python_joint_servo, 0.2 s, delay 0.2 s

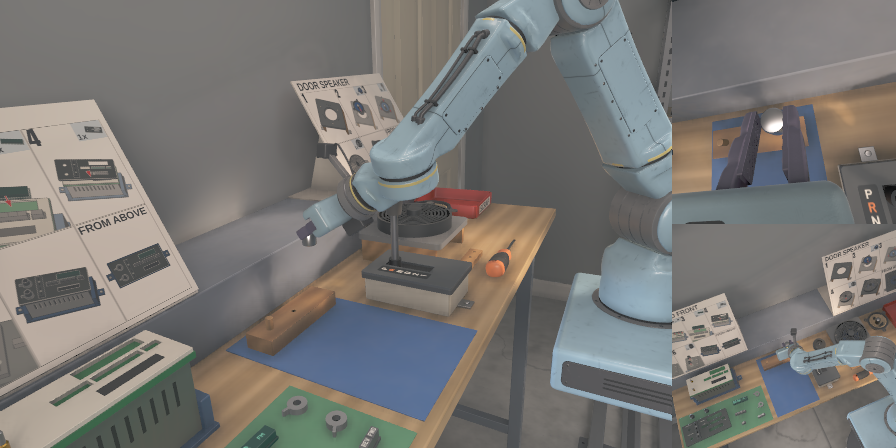R joints -44 27 5 110 -104 47 -69, 532 346 142, 83 -1 -56, -1 -100 0, 22. Torso joints 501. Base. Camera 119 919 379, 52 -80 -31, -85 -52 -7
arm.servo_j([-0.765, 0.464, 0.096, 1.915, -1.819, 0.827, -1.203])
arm.gripper.move(0.022)
torso.move(0.501)
base.move(0.000, 0.000, 0.000)

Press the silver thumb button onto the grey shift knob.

arm.servo_j([-0.737, 0.280, 0.123, 1.884, -1.568, 0.850, -1.536])
arm.gripper.move(0.012)
